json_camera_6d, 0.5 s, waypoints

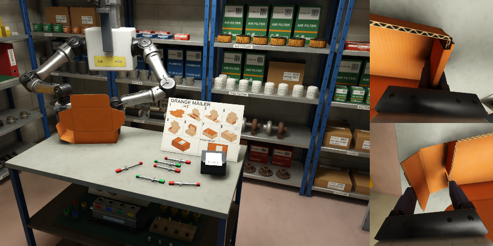R -689 -23 1657, -6 92 39, 100 2 9, 73. L -404 50 1710, -1 92 39, 100 -2 7, 8. Base. Camera 759, 2 -92 -39
{"right": {"position": [-0.689, -0.023, 1.657], "rotation": [-0.071, -0.390, 0.918, 0.996, 0.025, 0.087], "gripper": 0.073}, "left": {"position": [-0.404, 0.050, 1.710], "rotation": [-0.071, -0.392, 0.917, 0.997, -0.015, 0.071], "gripper": 0.008}, "base": [0.000, 0.000, 0.000]}

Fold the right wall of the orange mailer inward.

{"right": {"position": [-0.636, -0.004, 1.669], "rotation": [-0.078, -0.393, 0.916, 0.995, 0.021, 0.093], "gripper": 0.073}, "left": {"position": [-0.405, 0.051, 1.711], "rotation": [-0.071, -0.394, 0.916, 0.997, -0.013, 0.071], "gripper": 0.000}, "base": [0.000, 0.000, 0.000]}
